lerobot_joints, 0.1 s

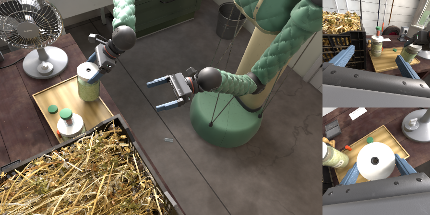R joints 72 23 -84 92 -152 81 83, 930 1 953, 69 -12 -71, -19 -98 -1, 87. L joints 6 -5 8 126 19 -52 152, 766 253 1016, 98 -14 -13, -16 -98 -14, 110. Torso joints 731. Base. Camera 1039 751 1771, -30 -48 -82, -89 44 6
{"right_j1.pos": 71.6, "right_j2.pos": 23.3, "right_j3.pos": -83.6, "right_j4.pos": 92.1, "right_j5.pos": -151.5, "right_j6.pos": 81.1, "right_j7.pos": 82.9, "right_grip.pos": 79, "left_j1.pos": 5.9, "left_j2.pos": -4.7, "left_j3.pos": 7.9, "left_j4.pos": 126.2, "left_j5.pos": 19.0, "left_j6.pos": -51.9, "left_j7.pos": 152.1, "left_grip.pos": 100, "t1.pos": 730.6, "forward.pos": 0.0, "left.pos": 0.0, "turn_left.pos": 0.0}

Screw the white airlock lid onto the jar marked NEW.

{"right_j1.pos": 71.5, "right_j2.pos": 23.2, "right_j3.pos": -83.5, "right_j4.pos": 92.0, "right_j5.pos": -151.2, "right_j6.pos": 81.1, "right_j7.pos": 82.9, "right_grip.pos": 70, "left_j1.pos": 5.9, "left_j2.pos": -4.7, "left_j3.pos": 7.9, "left_j4.pos": 126.2, "left_j5.pos": 18.9, "left_j6.pos": -51.9, "left_j7.pos": 152.1, "left_grip.pos": 100, "t1.pos": 730.2, "forward.pos": 0.1, "left.pos": -0.1, "turn_left.pos": 0.0}
